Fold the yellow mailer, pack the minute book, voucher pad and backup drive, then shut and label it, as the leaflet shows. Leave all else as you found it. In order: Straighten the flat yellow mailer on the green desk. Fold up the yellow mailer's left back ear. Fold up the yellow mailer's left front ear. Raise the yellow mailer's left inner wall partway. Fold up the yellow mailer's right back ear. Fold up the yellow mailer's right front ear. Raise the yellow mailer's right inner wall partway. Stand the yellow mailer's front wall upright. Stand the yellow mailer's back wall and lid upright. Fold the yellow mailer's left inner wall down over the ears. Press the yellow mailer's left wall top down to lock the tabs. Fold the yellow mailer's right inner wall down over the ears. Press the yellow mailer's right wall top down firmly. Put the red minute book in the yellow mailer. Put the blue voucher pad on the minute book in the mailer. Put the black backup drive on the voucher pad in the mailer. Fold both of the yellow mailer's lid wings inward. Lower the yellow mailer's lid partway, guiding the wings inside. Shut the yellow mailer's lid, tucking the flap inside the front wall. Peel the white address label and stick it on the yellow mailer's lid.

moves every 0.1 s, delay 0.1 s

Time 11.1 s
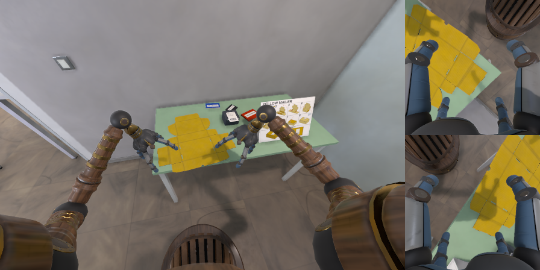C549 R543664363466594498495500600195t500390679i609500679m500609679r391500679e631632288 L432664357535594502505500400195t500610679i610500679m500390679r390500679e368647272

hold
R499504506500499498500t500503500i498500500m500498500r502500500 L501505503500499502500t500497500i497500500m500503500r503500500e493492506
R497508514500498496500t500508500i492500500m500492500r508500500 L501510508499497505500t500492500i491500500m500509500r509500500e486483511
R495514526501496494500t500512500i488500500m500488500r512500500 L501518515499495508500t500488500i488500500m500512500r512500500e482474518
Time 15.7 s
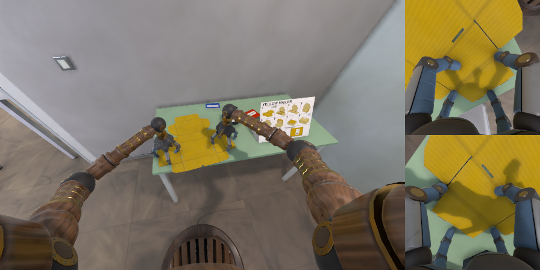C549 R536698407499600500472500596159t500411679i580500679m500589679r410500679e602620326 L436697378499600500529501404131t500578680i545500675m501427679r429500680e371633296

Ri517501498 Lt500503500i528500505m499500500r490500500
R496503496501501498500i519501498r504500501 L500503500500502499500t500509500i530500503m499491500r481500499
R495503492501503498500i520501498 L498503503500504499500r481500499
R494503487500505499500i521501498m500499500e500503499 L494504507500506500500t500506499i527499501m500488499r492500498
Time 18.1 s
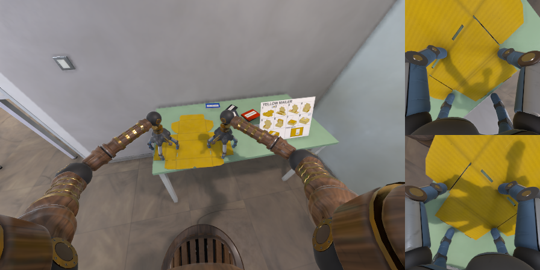C549 R531697392499600500498500600157t500411679i588501679m500588679r412500679e606627318 L428697389500600500503500400155t500588679i588500678m499413679r413500679e370625302

Rt500501500i501499500m500502500r497500500 Lm502500500
Rt500495499i509500500m501506499r489500499 Lm502500500
Rt500490499i516500500m500509499r485501499 Li499499501
Rt500496500i515499499m500505499r493500499
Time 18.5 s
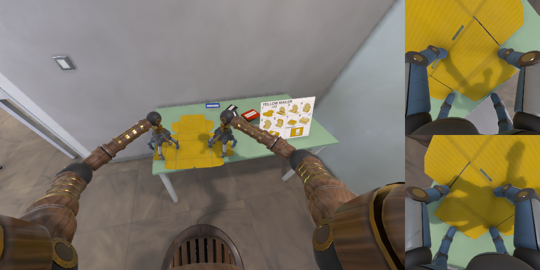C549 R531697392499600500498500600149t500415679i579500679m500584679r417500680e606627319 L428697389501600500503500400155t500588679i588500678m499412679r413500679e370625302

Rt500499500i513499499m500501500r499500500
R499500499t500499500i512499498m500502500r499500500 L500499499t500506500i505499501m502493500r494500500
R500495499t500493500i514500498m500507500r494500500 L499495499t500511500i512499501m502486499r488500500
R499488499t500488500i513500499m500513500r488500500 L497489500501503500500t500512501i520499500m502479499r484500500
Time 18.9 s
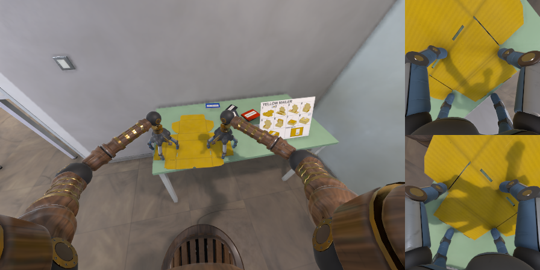C549 R531697392499600500497500600158t500411679i594499678m500589679r411500679e606627318 L428697389501600500503500400158t500589679i589500679m500411679r411500679e370625302

R495483498t500486500i511501501m500517500r484500500 L495482501502507498500t500514501i517500499m500480499r483500500
R490482498t500488501i507501502m500515500r486500500 L493479502502510496500t500509501m499490500
R485483499m500508500 L492479504502513494500t500506500i502501500m499499501
R482485499t500495500r497500500 L491480506502515492500t500504499e489489497
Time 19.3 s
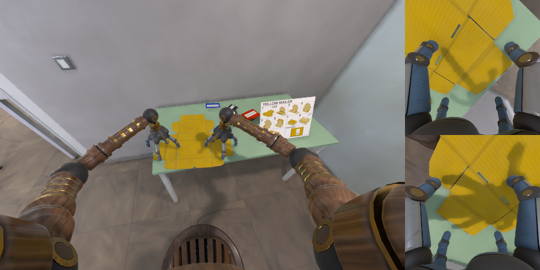C549 R529691392500600500497500600193t500395679i610500678m500607679r393500679e605625320 L426691390504600502494502400195t500606680i610499679m501387678r391500679e367623301

R482485498t500498499 L491480506503516492500e489489498
R482484499e489491512 L491480506503516492500e491491498
R483485499e489491512 L492480505503516492500e494492499
R483485498e488492511 L492480506503515492500e495492501
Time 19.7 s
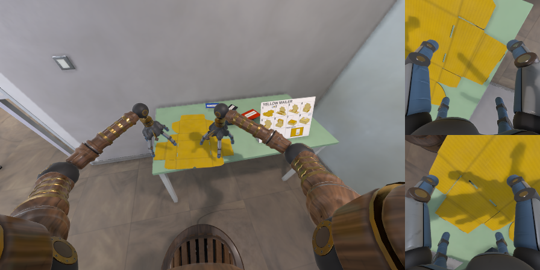C549 R521685391500600500497500600195t500391679i610500679m500610679r390500679e601623324 L423682393516599503470508405195t500610679i610500679m500389679r390500679e362619299

R484485498 L492481505502515492500e496492503
R486487499 L493484504502513493500
R490491499 L495488503502509495500
R494495498 L498492502501505497500
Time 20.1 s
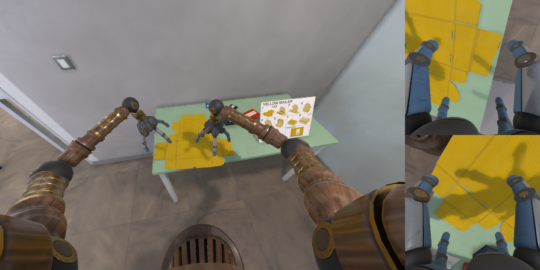C549 R514679391500600500497500600195t500391679i610500679m500610679r390500679e597620329 L420674395528596502451516414195t500610679i610500679m500389679r390500679e359615298

hold
R501499499
hold
hold
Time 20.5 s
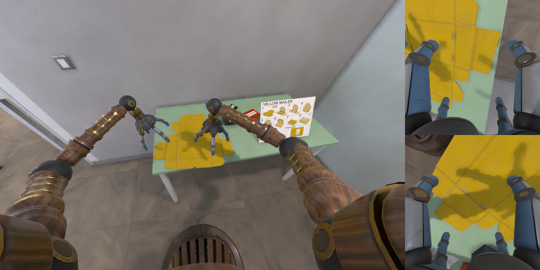C549 R512677391500600500497500600195t500391679i610500679m500610679r390500679e596619329 L419672396531595501448518417195t500610679i610500679m500390679r390500679e359615298

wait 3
L501499498
hold
L501499499
hold
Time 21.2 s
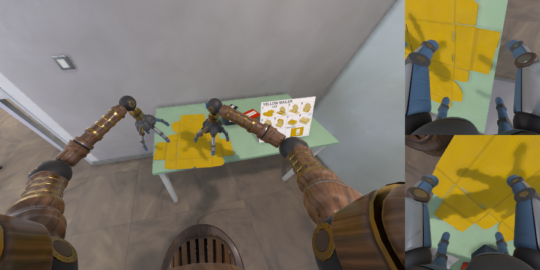C549 R512677391500600500497500600195t500391679i610500679m500610679r390500679e596619329 L419672396531595501448518417195t500610679i610500679m500390679r390500679e359615298

Lt500498501m500501500r501500500
Lt500478508i490499504m500512505r511499504
Lt500439512i468497510m499534511r534498511
Lt500406502i442496511m499558511r560497511
Lt500389473i432496505m499558507r560497506
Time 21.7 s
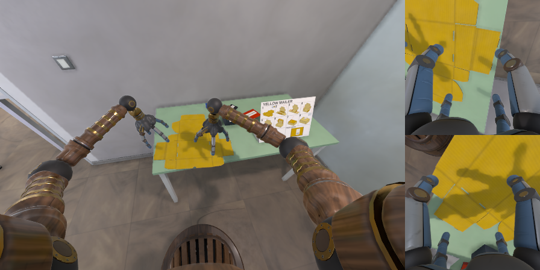C549 R512677391500600500497500600195t500391679i610500679m500610679r390500679e596619329 L419672396531595501448518417138t500568691i591498686m500410687r410499687e359615298

Lt500425471i453497501m499547500r547498500
Lt500465480
Li498499500m500508499r506500500
Li499501497m500504497r503501497
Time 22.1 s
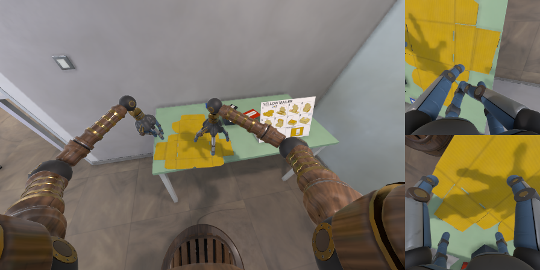C549 R512677391500600500497500600195t500391679i610500679m500610679r390500679e596619329 L419672396531595501448518417000t500477664i535495690m499464690r465496690e359615298

Lt500509506i493503484m501507483r507502483
Lt500516511i490504460m501506460r506503459
Lt500521513i501504449m501500450r500503450
Li510503462m501498458r491502462
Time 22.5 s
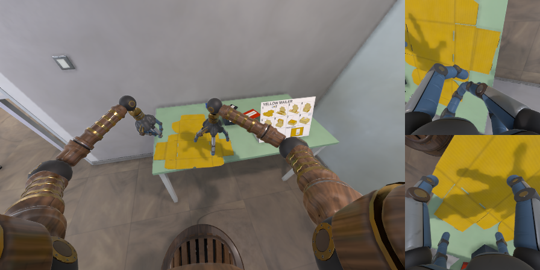C549 R512677391500600500497500600195t500391679i610500679m500610679r390500679e596619329 L419672396531595501448518417000t500484669i522498661m499469667r477499661e359615298

Lt500510505m500494482r490500482
Li506500494m500494497r494500494
Lt500501501m500497497r497500498
R500499499
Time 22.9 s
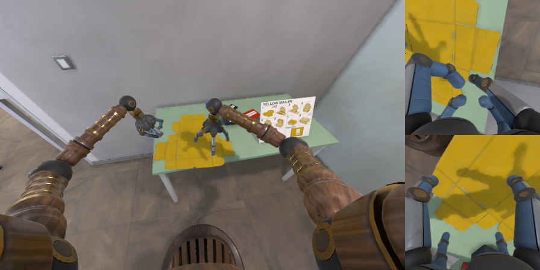C549 R512677391500600500497500600195t500391679i610500679m500610679r390500679e596619329 L419672396531595501448518417013t500500678i534500633m500467636r467500633e359615298

R497500499 L501499500502502499500
R492500498 L500500502505503498500
R486501497 L500502505508505497500
R480502496501499500500 L500503507511507495500
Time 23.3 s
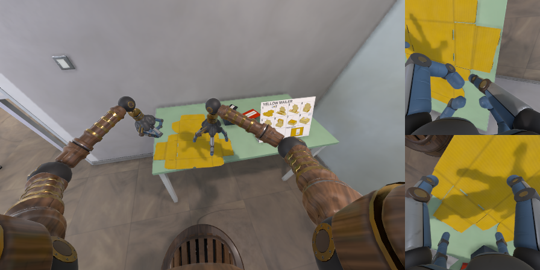C549 R509678391500600500497500600195t500391679i610500679m500610679r390500679e594619330 L419673397533594505445523419014t500500679i534500632m500466632r466500632e358616297

R477502495 L500504507513508494500
R477502495500499500500e482497508 L499503508514509494500
R477502496 L500504508514509494500
R477502496500499500500 L500504509513508494500
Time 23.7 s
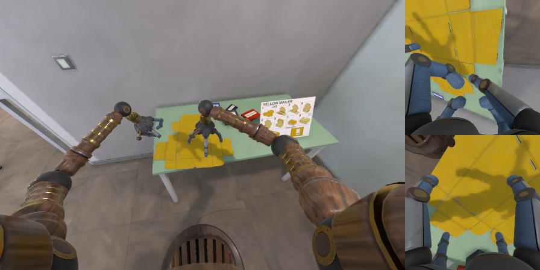C549 R500679389501600500496500600195t500391679i610500679m500610679r390500679e588620333 L419675402542589517438542433014t500500679i534500632m500466632r466500632e358622291

R477502495 L501504509513508495500e503513490
R478502496501499501500 L500504508514508495500e504512491
R478502496 L500504508513508494500
R480502496500499500500 L500504507512508494500
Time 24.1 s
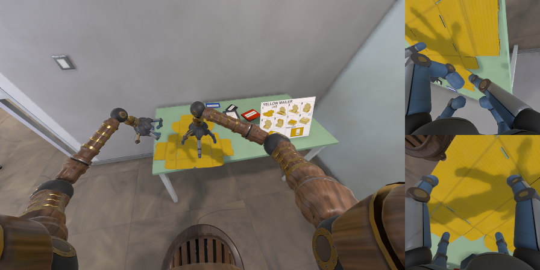C549 R489681388500600500495500600195t500391679i610500679m500610679r390500679e580619335 L419677406552581528435559452014t500500679i534500632m500466632r466500632e359628285

R485502497500499500500 L500503506510506496500
R490501498 L500501504507503497500
R496500498
L502499499
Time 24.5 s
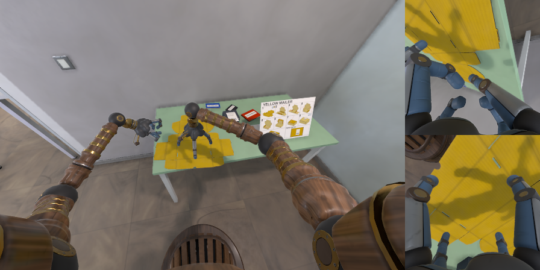C549 R483682387500600500494500600195t500391679i610500679m500610679r390500679e574619336 L419678409559573533436568464014t500500679i534500632m500466632r466500632e361633282

hold
hold
hold
hold
R500509501
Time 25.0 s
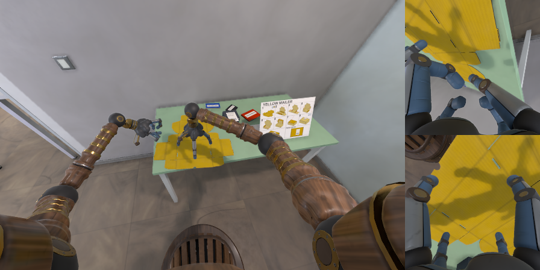C549 R483682387500600500494500600195t500391679i610500679m500610679r390500679e574620336 L419678409559573533436568464014t500500679i534500632m500466632r466500632e362633282

R500519503e495504499
R501526505e494505498 L501499499500501500500
R501527505e494507497
R501522503
